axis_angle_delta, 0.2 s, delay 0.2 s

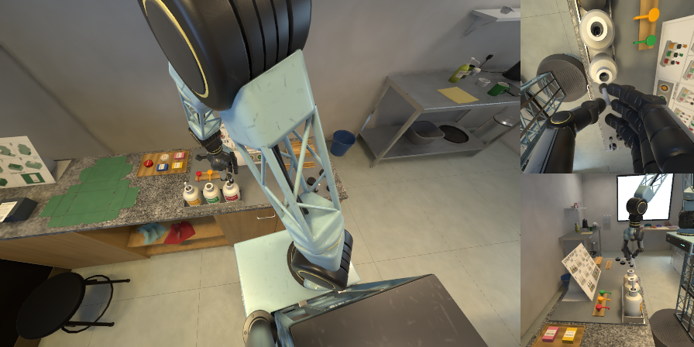R 518 203 265, 4 -16 -99, 95 -30 9, 6, tips 0 -14 176, 30 7 177, 0 16 179, -30 7 177. Base. Camera 11 185 941, 56 -15 -81, -26 -97 0

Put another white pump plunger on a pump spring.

position: 0.0 0.0 -0.6; rotation: 0.92 -0.34 0.21 0.3; gripper: 0.0; thumb: 0.0 0.4 -0.2; index: 0.0 0.0 0.0; middle: 0.0 -0.8 -0.3; ring: 0.0 0.0 0.0
base: 0.0 0.0 0.0
